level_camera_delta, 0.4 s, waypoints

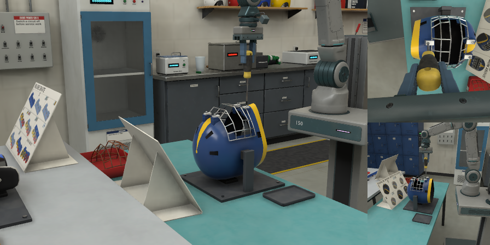R 236 113 1563, -1 100 0, -81 -1 -59, 31. Base. Camera 1331, 0 22 98, 100 1 0

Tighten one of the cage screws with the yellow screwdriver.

R500508500500547500491 B500500500
